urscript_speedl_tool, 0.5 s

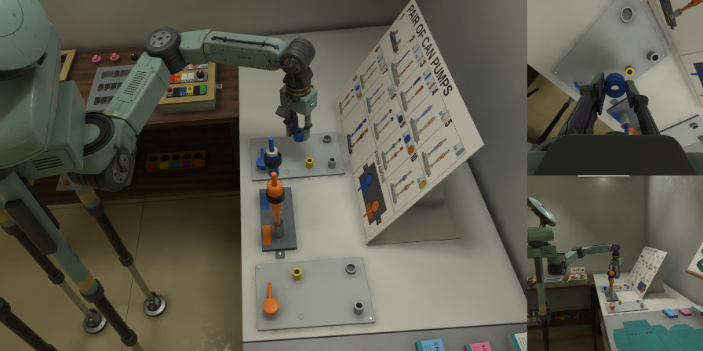R 35 924 931, 1 100 0, 79 0 -61, 34. Base. Camera 1053, -5 77 64, 100 7 0

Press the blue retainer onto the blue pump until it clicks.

speedl(in_tool([-0.133, 0.027, -0.187, 0.00, 0.00, 0.00]), a=5)
rq_move(213)
set_base([0.000, 0.000, 0.000])
